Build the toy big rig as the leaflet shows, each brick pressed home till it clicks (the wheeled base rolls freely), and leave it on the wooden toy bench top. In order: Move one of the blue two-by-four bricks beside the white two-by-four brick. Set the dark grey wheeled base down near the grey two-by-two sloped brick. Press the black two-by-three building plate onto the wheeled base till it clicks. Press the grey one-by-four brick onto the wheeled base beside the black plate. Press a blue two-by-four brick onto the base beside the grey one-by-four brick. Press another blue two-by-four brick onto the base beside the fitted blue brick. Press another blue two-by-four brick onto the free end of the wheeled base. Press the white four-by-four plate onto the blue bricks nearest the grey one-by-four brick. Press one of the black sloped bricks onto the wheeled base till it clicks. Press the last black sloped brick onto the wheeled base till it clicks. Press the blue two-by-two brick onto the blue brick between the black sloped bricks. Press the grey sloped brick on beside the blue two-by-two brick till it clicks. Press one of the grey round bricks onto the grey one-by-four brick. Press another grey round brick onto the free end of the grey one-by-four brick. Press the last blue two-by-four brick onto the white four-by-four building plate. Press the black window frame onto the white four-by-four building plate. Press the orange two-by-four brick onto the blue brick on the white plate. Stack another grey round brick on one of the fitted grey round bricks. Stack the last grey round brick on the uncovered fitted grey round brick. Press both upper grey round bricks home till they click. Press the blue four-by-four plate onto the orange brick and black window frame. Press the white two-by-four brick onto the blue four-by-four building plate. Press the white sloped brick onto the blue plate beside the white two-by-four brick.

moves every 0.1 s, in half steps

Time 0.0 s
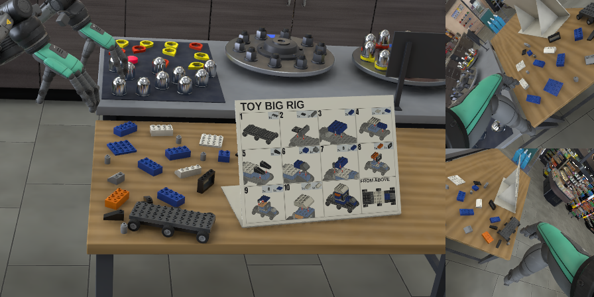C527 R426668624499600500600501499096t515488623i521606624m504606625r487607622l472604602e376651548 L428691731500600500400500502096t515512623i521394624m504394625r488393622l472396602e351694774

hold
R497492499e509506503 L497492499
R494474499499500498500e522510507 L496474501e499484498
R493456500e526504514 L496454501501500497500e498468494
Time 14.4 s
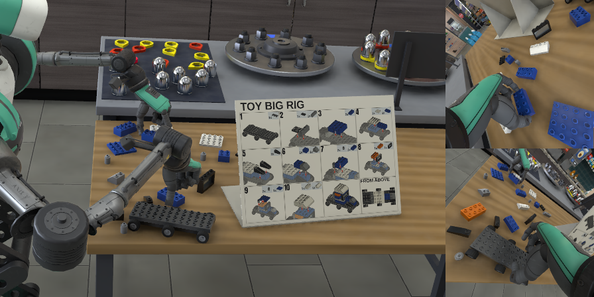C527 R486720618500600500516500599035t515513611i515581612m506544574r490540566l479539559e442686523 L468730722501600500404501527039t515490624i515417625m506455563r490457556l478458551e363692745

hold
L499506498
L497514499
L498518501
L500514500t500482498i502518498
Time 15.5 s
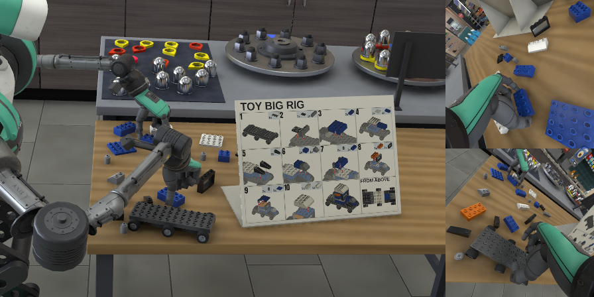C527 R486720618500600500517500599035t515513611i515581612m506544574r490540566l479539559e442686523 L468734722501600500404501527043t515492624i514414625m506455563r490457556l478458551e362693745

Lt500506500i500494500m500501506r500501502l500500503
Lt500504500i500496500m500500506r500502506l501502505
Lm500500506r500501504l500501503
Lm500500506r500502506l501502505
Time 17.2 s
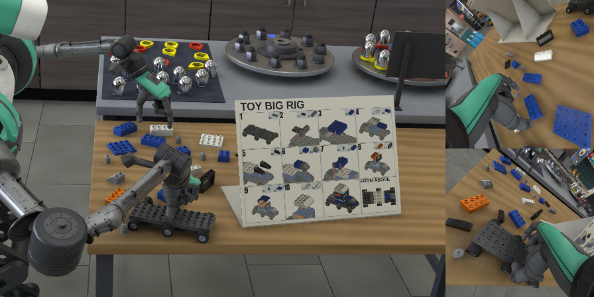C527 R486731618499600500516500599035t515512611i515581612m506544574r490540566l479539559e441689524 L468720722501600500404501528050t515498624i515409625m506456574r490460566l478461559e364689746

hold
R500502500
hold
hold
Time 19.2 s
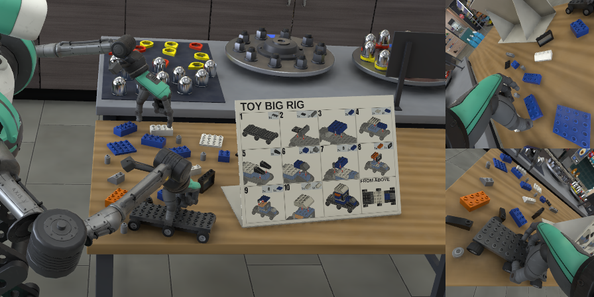C527 R487733618500600500517500599033t515514610i516579609m506544569r490540562l479539556e440690524 L468720722501600500404501528050t515498624i515409625m506456574r490460566l478461559e364689746

hold
Rt500512498m500500497r500500497l500500498
R500502500
Rm500500497r500501497l500500498
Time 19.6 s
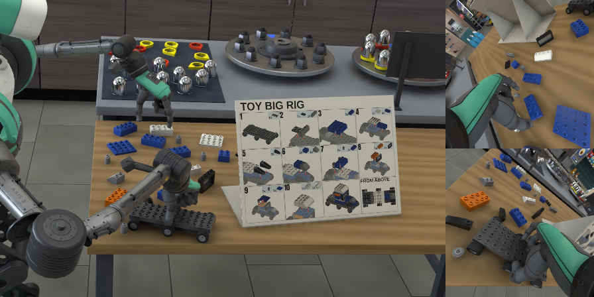C527 R487733618500600501517500599033t516514610i516579609m506544566r490540559l479540553e440690523 L468720722501600500404501528050t515498624i515409625m506456574r490460566l478461559e364689746

Lt500502500i500497500
Rm500501498l500501499 Lt500507500i500492500
Lt500512499i501488499
Rm500501498r499501499l500501499 Lt500512498i501489498
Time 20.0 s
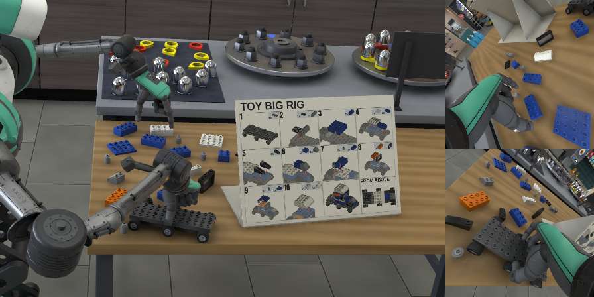C527 R487733618500600500517500599033t516514610i516579609m506544564r491541557l479541552e440690524 L468720722501600500404501528060t515504624i515401625m506456574r490460566l478461559e364689746

hold
Lt500504499
Rr500502499l500501499
Li500499500
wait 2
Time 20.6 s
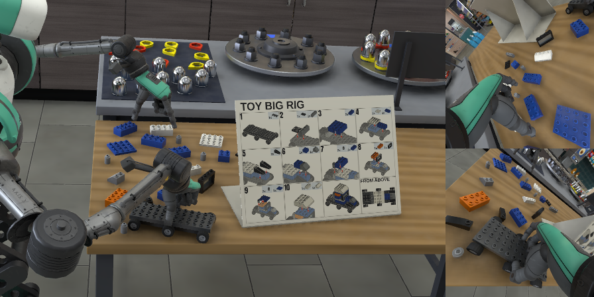C527 R487733618500600500517500599033t515514610i516579609m506545562r490543556l478542550e440690524 L468720722501600500404501528072t515512623i515394623m506456574r490460566l478461559e364689746

hold
hold
R499484498 L519494497500502500500t500494502i500507502
R498468501500500500500 L538490496500504500500t500487502i500513502
R498458511500506500500 L549490498500506500500t500485501i499517498e549468513
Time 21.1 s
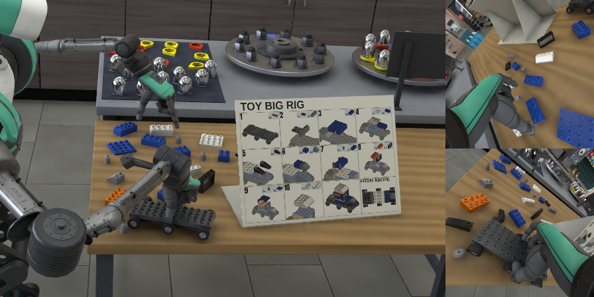C527 R486730618500600500517500599033t515514610i516579609m506545562r490543556l478542550e441689523 L471719721500600500404500529064t515507624i515400625m506456574r490460566l478461559e368684748

R493460519500510500500 L551494497500506500500t500488498i500513495e557518495
R492462524500514500500 L553496493500508500500t500491493i500511488e566556480
R490464531500516500500t502512497 L559496492500510500500t500490486i501511485e575564469
R481468551500524500500 L582500489500512500500t501490485i501511488e596556460
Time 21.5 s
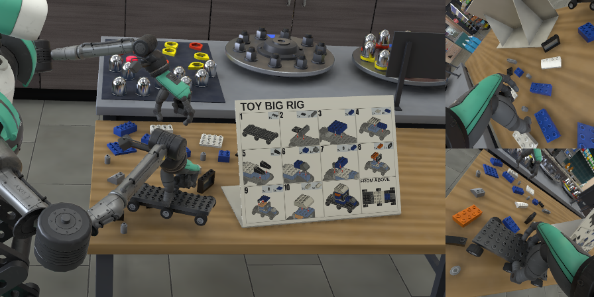C527 R485723623499600500526500597033t515514610i516579609m506545562r490543556l478542550e443687526 L482718721500600500406500534039t515491618i515419614m506456574r490460566l478461559e381692745

R476468572500532500500 L604504486500514500500t501490488i501505493
R473474585500538500500 L615508485502516499500t500494494i500502498
R472480588500538500500 L615510488502516499500i500502500
R471488589502538499500e538502578 L612514488501516497500t500498499i500501500
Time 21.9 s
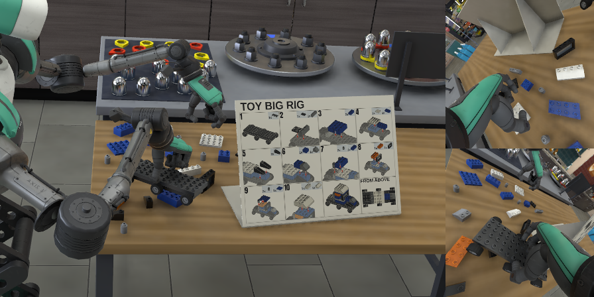C527 R480717639499600500549501587033t515514610i516579609m506545562r490543556l478542550e451688538 L505720718499600500410499544027t516482607i516425607m506456574r490460566l478461559e406697734

R470494588502538499500e535502588 L609518487501514497500t500497499i500503499m500500499l501500499
R470498588500538500500e529504594 L603526489501514497500t501498500i500501500m500501500l501500500
R471502587500536500500e522506601 L593528491502512499500t500498499i500503499m500500499
R470508588502536499500e514506604 L569528495502510499500t501500500i500500501m500500501
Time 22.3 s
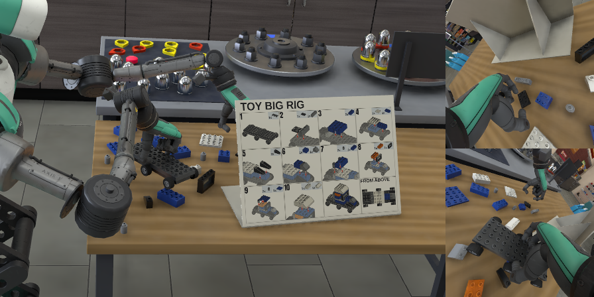C527 R474717658500600500571501571033t515514610i516579609m506545562r490543556l478542550e457689557 L527725715498600499416499554023t516480606i517427607m506457574r490460566l479461559e427690719

R470514588502538499500e506506606 L545524499502506496500
R471520582500536500500e498506605 L521516503t500500501
R474524573500532500500e491506595 L507506503501500497500i500499500
R481524554500526500500
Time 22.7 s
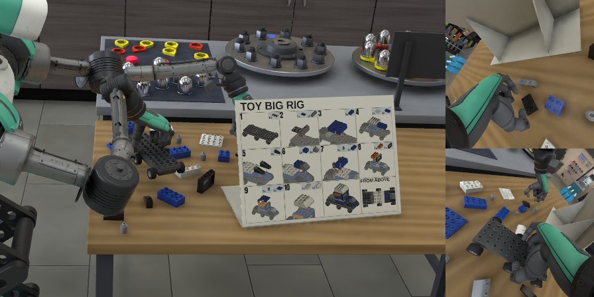C527 R468721675499600500586501550033t515514610i516579609m506545562r490543556l478542550e456690579 L533728715499600500417500557023t517479607i517427608m506456575r490460566l479461559e434685713

R489520534502518499500
R496512515t503512497i501489497
hold
R499498498500500500500
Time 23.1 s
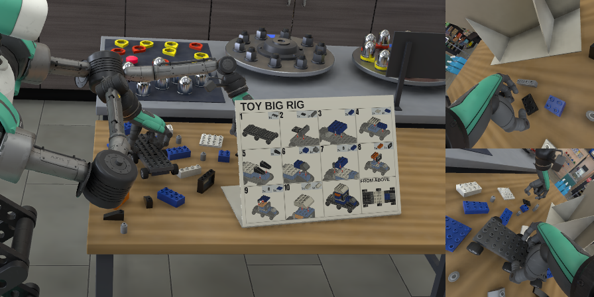C527 R466724679500600500590500543033t516514610i516579609m506545562r490543556l478542550e455691584 L533728715500600500417500556023t516479607i517427608m506456575r490460566l479461559e434685713

hold
hold
R496506498
R493516497
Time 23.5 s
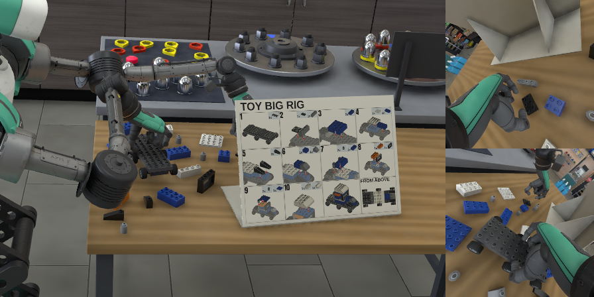C527 R466725679500600500590500543033t517514610i516579609m506545562r490543556l478542550e455691584 L533728715500600500417500556023t516479607i517427608m506456575r490460566l479461559e434685713

R492522498
R493524497t500512498
R496524498500502500500
R499524498
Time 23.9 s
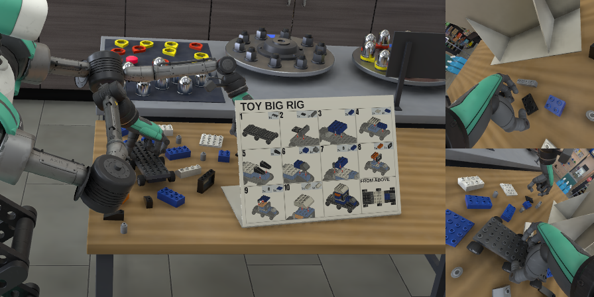C527 R465730679500600500590500543033t516514610i516579609m506545562r490543556l478542550e454694583 L533728715500600500417500556023t516479607i517427608m506456575r490460566l479461559e434685713

R500520500
R500516500
R500508500
hold
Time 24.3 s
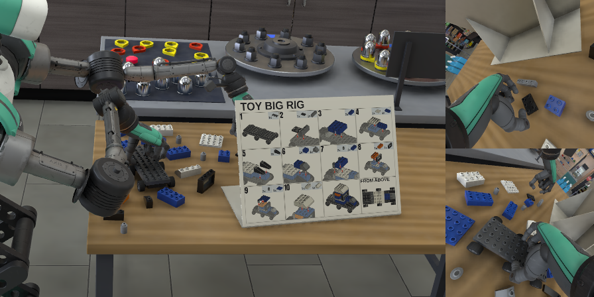C527 R465733679500600500591500542033t516514610i516579609m506545562r490543556l478542550e453695583 L533728715500600500417500556023t516479607i517427608m506456575r490460566l479461559e434685713

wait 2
R500500500
Rt500509498i501491498
R500498500t500503500i500497500
Rt500500501i500500501
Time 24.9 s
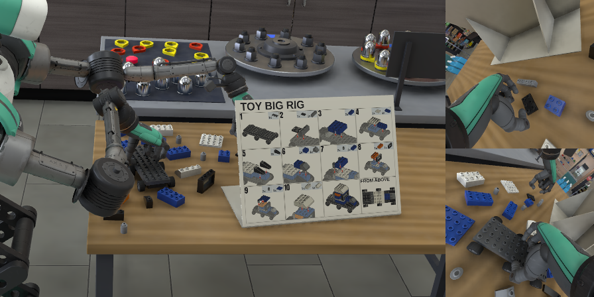C527 R465733679500600500591500542033t516514610i516579609m506545562r490543556l478542550e453695583 L533728715500600500417500556023t516479607i517427608m506456575r490460566l479461559e434685713

Rt499498503i499502503
Rt499499502
Rt500499502
R500500500t501500500i500502502
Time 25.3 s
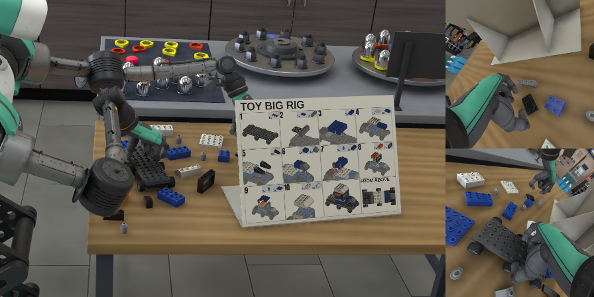C527 R465732679500600500591500542035t515512612i515580611m506545562r490543556l478542550e453695583 L533728715500600500417500556023t516479607i517427608m506456575r490460566l479461559e434685713

R500498500
R500494500i500502502
R500492500i500502501
R500492500i500502501m500500501r500499501l500500501
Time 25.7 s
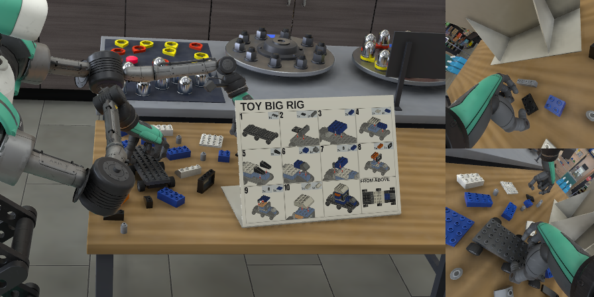C527 R465731679500600500591500542036t516512612i515582613m506545562r490543556l478542550e454695583 L533728715500600500417500556023t516479607i517427608m506456575r490460566l479461559e434685713

Rt499499500m500499506r500498504l500498504
R497498499m500500507l501498506
Rm500500506r500498506l500499503
Rm500500506r500500504l501498503
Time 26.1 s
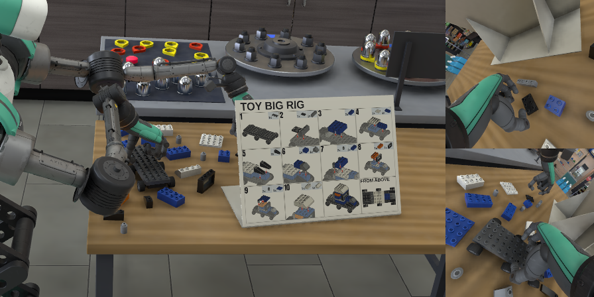C527 R465731679500600500591500542037t516512612i515583613m506544569r490541560l478540555e454694584 L533728715500600500417500556023t516479607i517427608m506456575r490460566l479461559e434685713

Rm500499505r500500504l501498503
Rr500501503l501499504
R500496500r500500502 L499500498
R500480500m500500501r500500502 L499512498500498500500
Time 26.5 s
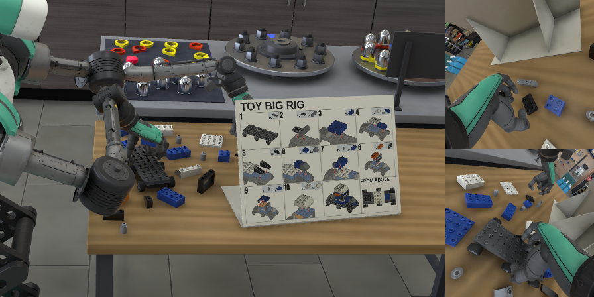C527 R465731679500600500591500542037t515512612i515583614m506543574r490541565l479539559e454694584 L533728715500600500417500556023t516479607i517427608m506456575r490460566l479461559e434685713

R501460497r500499501e508478502 L499524498500496500500
R503434491r500499501 L499536498499496498500
R507414481 L499538498499496498500
R507402471e518458488 L499534498
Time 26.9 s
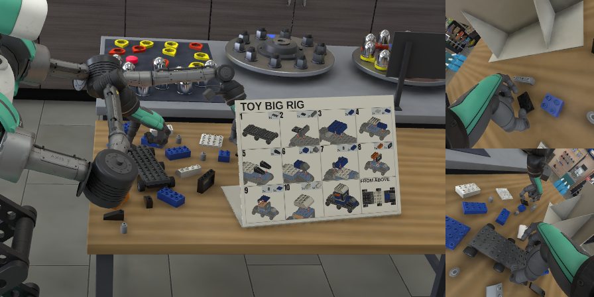C527 R466718677500600500591500542037t515512612i515583614m506543574r490540566l479539559e456689583 L533735715500600499416501554023t516479607i517427608m506456575r490460566l479461559e433688713

R512398463e527430475 L499522498
R515400454i500499500e528406459 L501510497
R518404447e522398447 L500502500
R519410439e513406436
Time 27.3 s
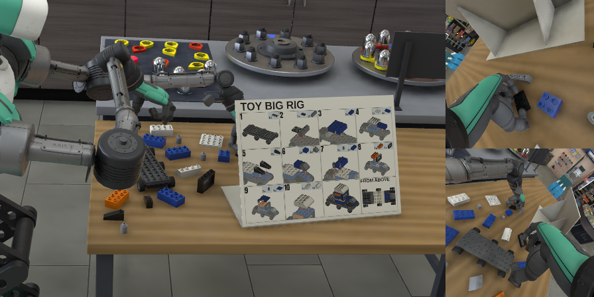C527 R469698668500600500591500542037t515512612i515582614m506543574r490540566l479539559e461672575 L533738715500600499416501554023t516479607i517427608m506456575r490460566l479461559e433689712

R521416431e505426432
R524424424e499452431
R528432419e495472428
R531440414
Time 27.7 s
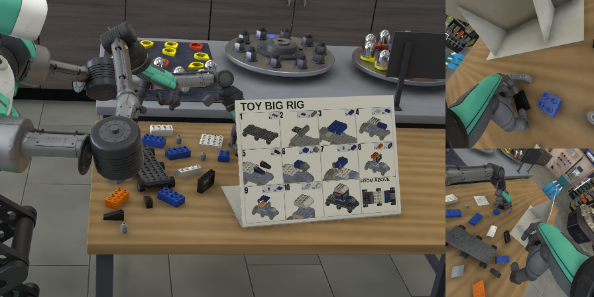C527 R474682652500600500591500542036t515512612i515582614m506543574r490540566l479539559e461661561 L533738715500600499416501554023t516479607i517427608m506456575r490460566l479461559e433689712

R533446408
R532454404
R533462401
R534470400
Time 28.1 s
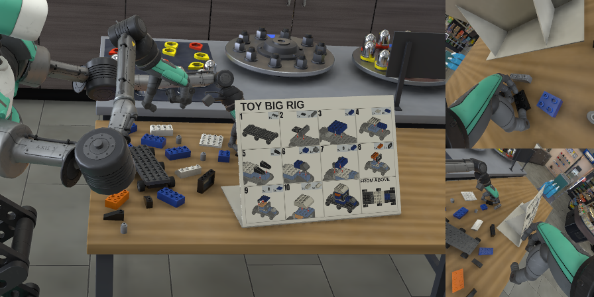C527 R481672633500600500591500542036t515512612i515582614m506543574r490540566l479539559e458660544 L533738715500600499416501554023t516479607i517427608m506456575r490460566l479461559e433689712

R534476400e465504420
R532486404e462504425
R529492411
R523500430
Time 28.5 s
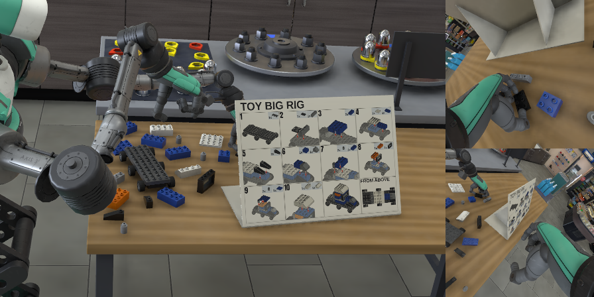C527 R488669613500600500591500542036t515512612i515582614m506543574r490540566l479539559e450661529 L533738715500600499416501554023t516479607i517427608m506456575r490460566l479461559e433689712

R517504453
R509504477
hold
hold
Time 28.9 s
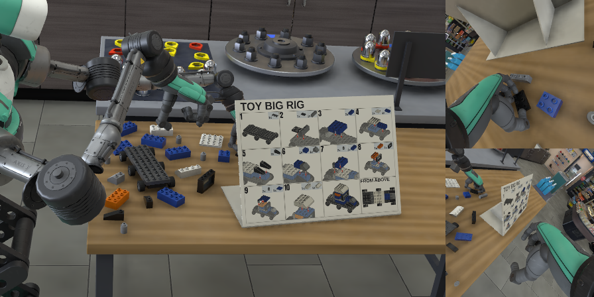C527 R491670606500600500591500542036t515512612i515582614m506543574r490540566l479539559e447663524 L533738715500600499416501554023t516479607i517427608m506456575r490460566l479461559e433689712

hold
hold
L500502500
L500504500
hold
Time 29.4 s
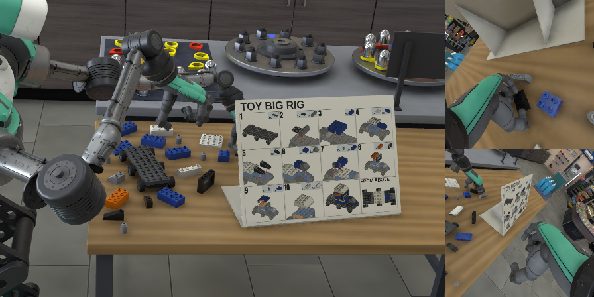C527 R491670606500600500591500542036t515512612i515582614m506543574r490540566l479539559e447663525 L533738715501600499416501554023t516479607i517427607m506456575r490460566l479461559e433689712

hold
Lt501495500i501505501
L500504500
hold
Lt500501499i499500500
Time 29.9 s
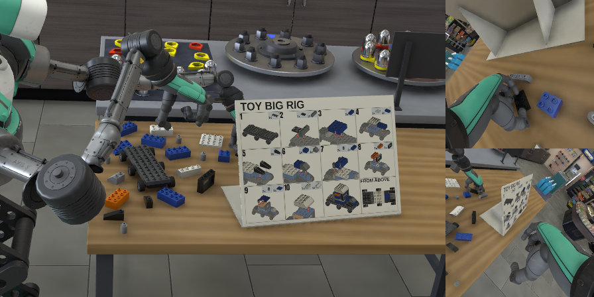C527 R490670606500600500591500542036t515512612i515582614m506543574r490540566l479539559e447662525 L533738715501600499416501554020t517478607i517430608m506456575r490460566l479461559e433689712

L500504500500500500500t500498499i500503499m500500499
Lt500495498i500505498m500500497r500500497l500500498
Lt501492498i501507498
Lm500500497r500500497l501500497
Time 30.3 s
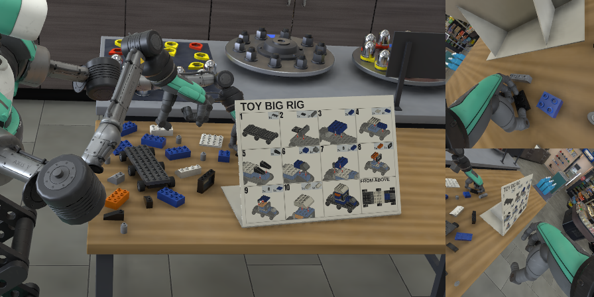C527 R491670606500600500591500542036t515512612i515582614m506543574r490540566l479539559e447663525 L533738715501600499416501554020t516478607i517430607m506456572r490460564l479461558e433689712

L498500501m500500497r500500497l501500497
L496486501m500500497r500500497
L488468501500502500500m500500497r500500497l500500498
L468444499500508500500m500500497r500500497l500500498
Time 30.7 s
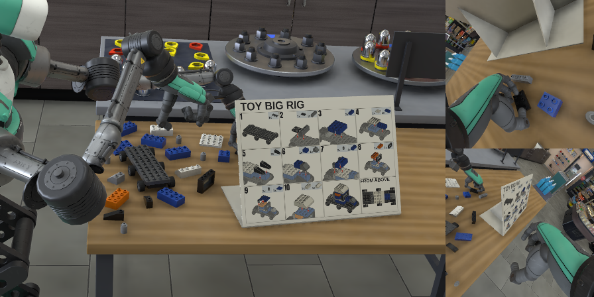C527 R491670606500600500591500542036t515512612i515582614m506543574r490540566l479539559e447663525 L532736715501600499416501554019t517478607i517430608m506456569r490460561l479461555e431690714

L446432498500514500500
L429430487500518500500i501508497m500500497r500499497l500499498
L418436475499520503500
L412446462499520503500m500500497l500499498
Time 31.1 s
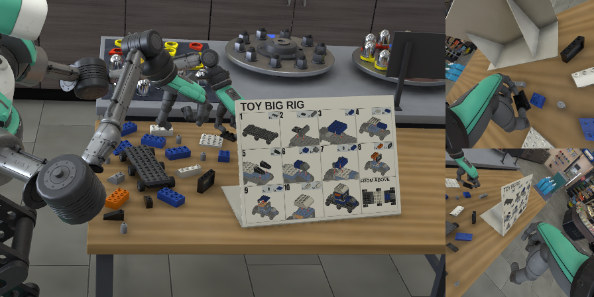C527 R491670606500600500591500542036t515512612i515582614m506543574r490540566l479539559e447663525 L519722712501600500423501563019t517477607i517430608m506456566r490459557l479460553e421694724

L410456452498522504500
L410466445498522504500m500499498r499499499l500499499e448514534
L411474439499520503500
L412484434499520503500
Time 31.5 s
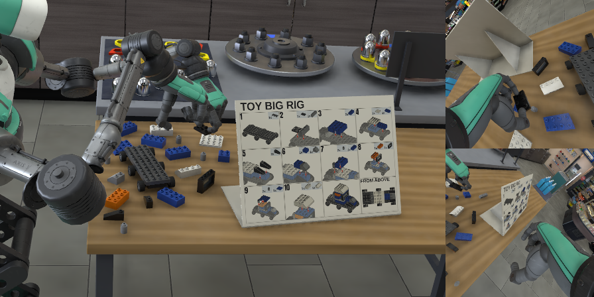C527 R491670606500600500591500542036t515512612i515582614m506543574r490540566l479539559e447663525 L500714701500600501433500574020t517477607i517430608m506455563r490459556l478459551e410698731

L415492427497520502500r500498499
L420500424497520502500
L422506420499520503500
L430514417499520503500
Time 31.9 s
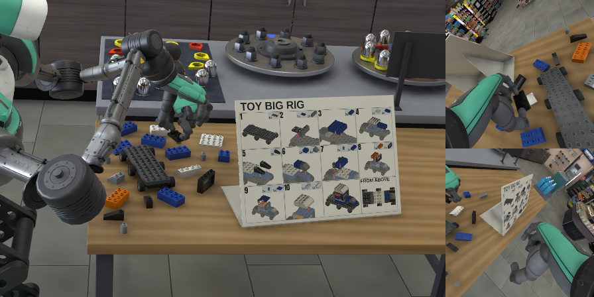C527 R491670606500600500591500542036t515512612i515582614m506543574r490540566l479539559e447663525 L483714685500600501444499583020t517477607i517430608m506455563r490457556l478459551e403701734

L438524414498520501500
L451534415497520502500
L464540421499518503500
L480536438499514503500
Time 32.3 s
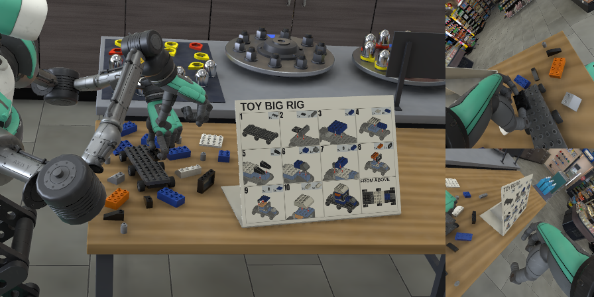C527 R491670606500600500591500542036t515512612i515582614m506543574r490540566l479539559e447663525 L473721668499600501456499590020t517477607i517430608m506455563r490457556l478459551e401706731

L492526460498510501500
L498514479
hold
hold
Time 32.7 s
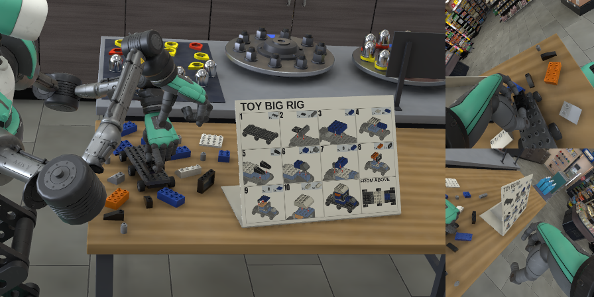C527 R491670606500600500591500542036t515512612i515582614m506543574r490540566l479539559e447663525 L472725662498600500460499592020t517477607i517430608m506455563r490457556l478459551e402708728

hold
L508506504501504497500
L514512507499506496500
L512516504
L504516502500502500500
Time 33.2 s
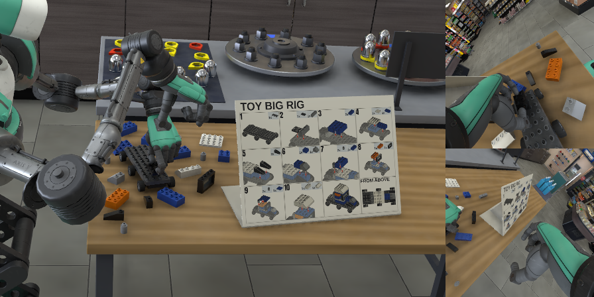C527 R491670606500600500591500542036t515512612i515582614m506543574r490540566l479539559e447663525 L474727663500600500462500593020t517477607i517430608m506455563r490457556l478459551e402709728

L500510500
hold
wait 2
L500500500
L499502498
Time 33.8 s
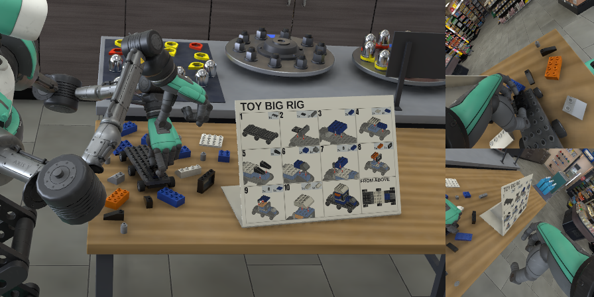C527 R491670606500600500591500542036t515512612i515582614m506543574r490540566l479539559e447663525 L474728663500600500463500593020t517477607i517430608m506455563r490457556l478459551e402709728

L497504499
hold
L500504500
L500504500
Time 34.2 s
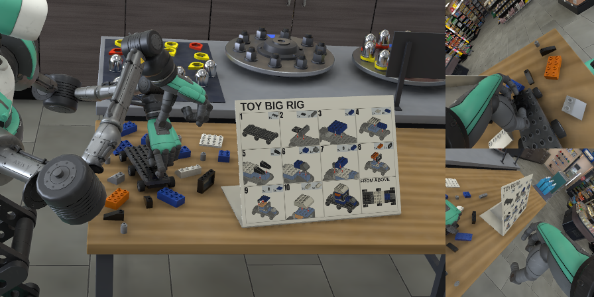C527 R491670606500600500591500542036t515512612i515582614m506543574r490540566l479539559e447663525 L474729663500600500463500593020t517477607i517430608m506455563r490457556l478459551e402709728

hold
hold
hold
L500506500t499493497
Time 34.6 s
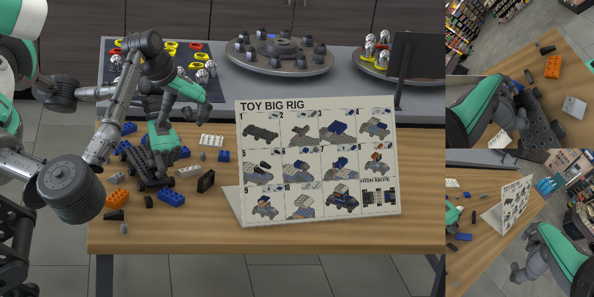C527 R491670606500600500591500542036t515512612i515582614m506543574r490540566l479539559e447663525 L474729663500600500463500593020t517478607i517430608m506455563r490457556l478459551e402709728

L500512500
L500518500503502501500
L500522500
L499526503
